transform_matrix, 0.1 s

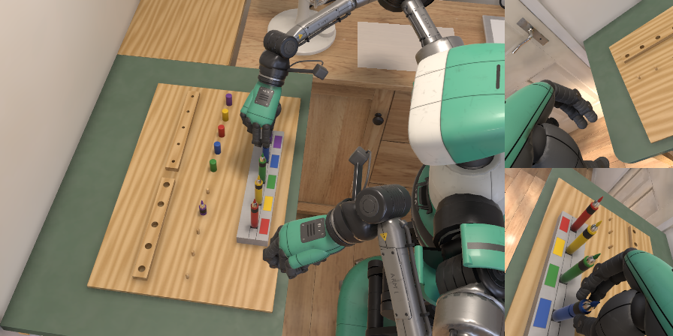R 487 -140 117, 1 0 -100, 26 97 0, 12, tips 14 31 125, 24 60 125, 6 57 125, -10 43 56, -22 42 51. L 380 248 280, 0 -1 -100, -99 -15 1, 42, tips 15 -18 124, 23 -75 125, 6 -75 125, -10 -40 66, -21 -39 59. Base. Camera 387 698 1121, 9 -59 -80, -99 -15 0
right matrix: -0.967 0.255 0.010 0.487 0.255 0.967 -0.001 -0.140 -0.010 0.001 -1.000 0.117; gripper: 0.012; thumb: 0.014 0.031 0.125; index: 0.024 0.060 0.125; middle: 0.006 0.057 0.125; ring: -0.010 0.043 0.056; little: -0.022 0.042 0.051
left matrix: 0.147 -0.989 -0.004 0.380 -0.989 -0.147 -0.010 0.248 0.009 0.006 -1.000 0.280; gripper: 0.042; thumb: 0.015 -0.018 0.124; index: 0.023 -0.075 0.125; middle: 0.006 -0.075 0.125; ring: -0.010 -0.040 0.066; little: -0.021 -0.039 0.059
base: 0.000 0.000 0.000

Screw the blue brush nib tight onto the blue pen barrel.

right matrix: -0.990 -0.143 0.012 0.487 -0.143 0.990 -0.005 -0.140 -0.012 -0.007 -1.000 0.117; gripper: 0.022; thumb: 0.014 0.025 0.125; index: 0.024 0.067 0.125; middle: 0.006 0.068 0.125; ring: -0.010 0.041 0.058; little: -0.022 0.041 0.053
left matrix: 0.147 -0.989 -0.005 0.381 -0.989 -0.147 -0.010 0.248 0.010 0.006 -1.000 0.279; thumb: 0.015 -0.017 0.124; little: -0.021 -0.040 0.059
